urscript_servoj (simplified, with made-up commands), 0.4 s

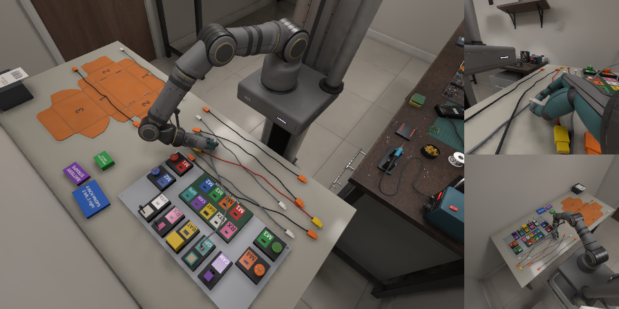R joints 18 72 2 66 28 102 -107, 383 -15 26, -73 13 -67, -3 97 22, 2, tips 16 29 103, 14 50 103, 5 36 55. Torso joints 578. Base. Camera 747 357 696, -45 -36 -82, -67 74 5
servoj([0.3109, 1.2589, 0.0383, 1.1465, 0.4964, 1.7835, -1.8635])
rq_move(249)
set_thumb([0.016, 0.029, 0.103])
set_index([0.014, 0.050, 0.103])
set_middle([0.005, 0.036, 0.055])
set_torso([0.578])
set_base([0.000, 0.000, 0.0000])

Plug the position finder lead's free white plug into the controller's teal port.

servoj([0.3442, 1.2828, 0.0503, 1.1204, 0.5222, 1.8156, -1.8682])
rq_move(251)
set_index([0.014, 0.049, 0.103])
